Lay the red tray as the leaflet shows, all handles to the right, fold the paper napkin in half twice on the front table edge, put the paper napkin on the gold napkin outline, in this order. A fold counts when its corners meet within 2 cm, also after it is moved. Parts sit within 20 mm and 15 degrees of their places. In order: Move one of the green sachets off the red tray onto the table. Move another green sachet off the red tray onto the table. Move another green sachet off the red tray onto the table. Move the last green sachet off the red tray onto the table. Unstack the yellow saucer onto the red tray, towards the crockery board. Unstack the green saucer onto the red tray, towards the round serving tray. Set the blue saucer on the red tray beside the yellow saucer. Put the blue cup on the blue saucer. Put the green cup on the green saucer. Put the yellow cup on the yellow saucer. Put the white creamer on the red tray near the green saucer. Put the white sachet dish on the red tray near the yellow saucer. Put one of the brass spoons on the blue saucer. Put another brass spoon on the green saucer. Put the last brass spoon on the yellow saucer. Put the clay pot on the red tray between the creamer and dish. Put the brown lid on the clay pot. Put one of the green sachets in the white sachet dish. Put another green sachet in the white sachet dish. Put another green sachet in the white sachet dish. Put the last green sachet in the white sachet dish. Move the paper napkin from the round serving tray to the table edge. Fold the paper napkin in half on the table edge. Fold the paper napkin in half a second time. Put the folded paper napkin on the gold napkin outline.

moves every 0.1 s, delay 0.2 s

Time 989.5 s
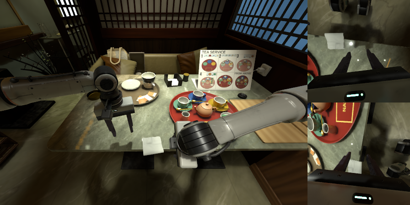C541 R518616311501588547501547412062e587536300 L461607324501600500405501469063e394536288

R466506494512500501500 L479495499
R475503496509499501500 L490496500500499500500
R484503497505499500500
R491502498502500500500
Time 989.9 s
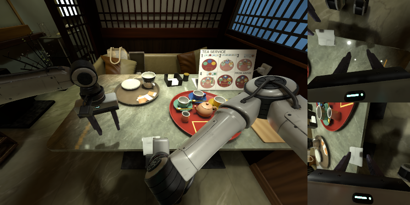C541 R503618309500578562501562422062e563542305 L451603324501600500406501465063e387535282

R497501499501500500500
R500500500 L500500500
R500500500
hold
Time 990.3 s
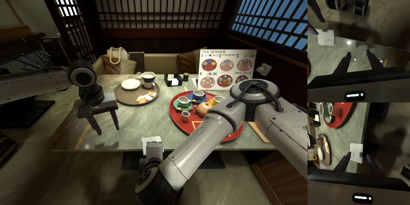C541 R500618308500577564501564423062e559544305 L451603324501600500406501465063e387535282

hold
R500510506500500500503
R500520512
R500524516
R500524517
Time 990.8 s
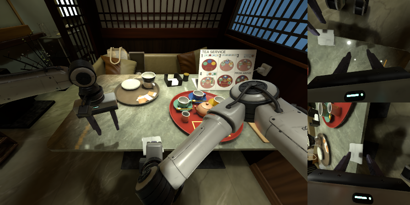C541 R500623311500577564501564423062e560545305 L451603324501600500406501465063e387535282

R500520517
R500514514
R500502510
R499491506500500500496
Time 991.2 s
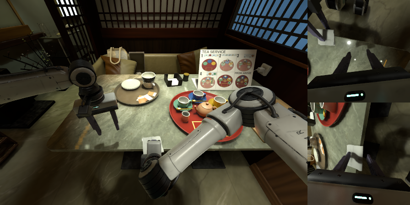C541 R500631318500577564501564423065e562549304 L451603324501600500406501465063e387535282

R499485502
R500486499
R500489497
R501492497500500500496
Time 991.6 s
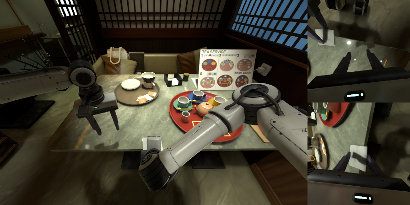C541 R500626319500577564501564423064e563546305 L451603324501600500406501465063e388535282

R500494500500500500496
R500494503500500500496
R500495504500500500496
R500496503500500500496
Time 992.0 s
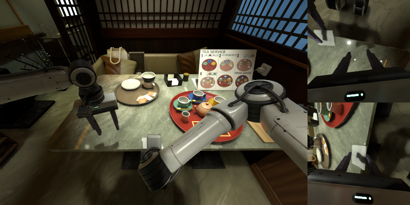C541 R500623319500577564501564423056e564544305 L451603324501600500406501465063e388535282

R500498502500500500496
R500499501500500500496
R500500500500500500496
R500500500500500500496
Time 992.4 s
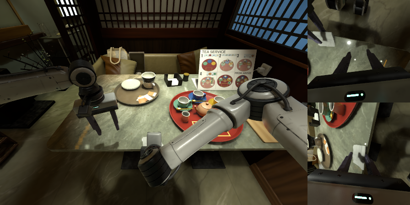C541 R500622320500577564501564423048e564543305 L451603324501600500406501465063e388535282

R500500500500500500496
R500500500500500500496
R500500500500500500496
R500500500500500500496
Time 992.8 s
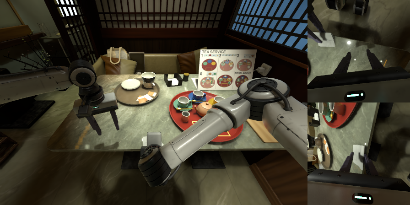C541 R500622320500577564501564423040e564543305 L451603324501600500406501465063e388535282

R500500500500500500496
R499500500500500500496
R499500500500500500496
R500500500500500500496
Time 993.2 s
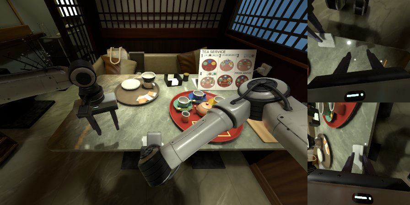C541 R500622320500577564501564423032e564543305 L451603324501600500406501465063e387535282

R500500500500500500496
R500500500500500500496
R500500500500500500496
R500500500500500500496
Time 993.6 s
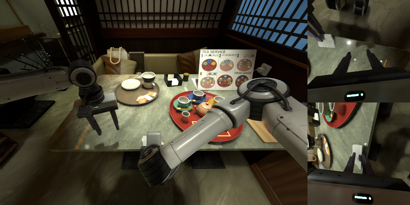C541 R500622320500577564501564423024e564543305 L451603324501600500406501465063e388535282

R500500500500500500496
R500500500500500500496
R500500500500500500496
R500500500500500500496
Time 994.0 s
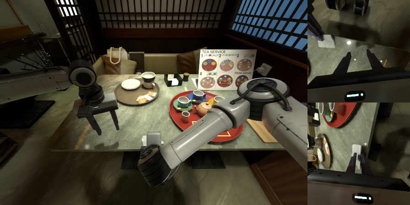C541 R500622320500577564501564423016e564543305 L451603324501600500406501465063e388535282

R500500500500500500496
hold
R500500500500500500497
hold
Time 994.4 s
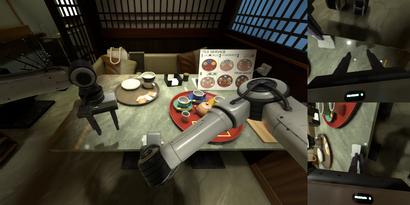C541 R500622320500577564501564423009e564543305 L451603324501600500406501465063e388535282

R500500500500500500497
hold
hold
R500500500500500500505
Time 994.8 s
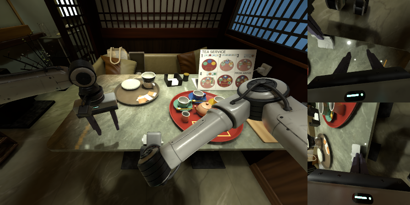C541 R500622320500577564501564423002e564543305 L451603324501600500406501465063e388535282

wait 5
R504491506497496500500
R510481513494492500500
R516473518491489499500
R521470522489485498500
R529473522490478498500e565467475
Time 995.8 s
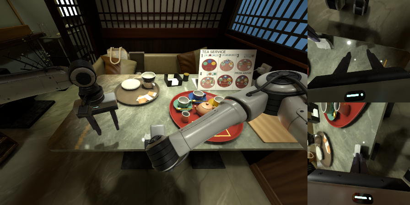C541 R504615325494582557510558419002e576534303 L451603324501600500406501465063e387535282

R536479521494472499500e569477466
R538487516497471499500e560483463
R536493513498472499500e547490465
R534495511499473499500e538499468
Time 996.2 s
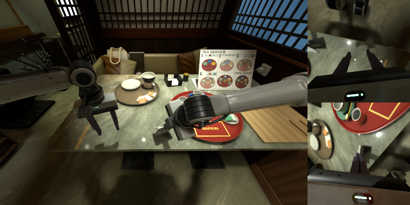C541 R518606334477587543542548423002e604524290 L451603324501600500406501465063e387535282

R534497510500474499500e530503472
R534498509500474499500
R534499509500473498500
R536502508500472499500e515523486
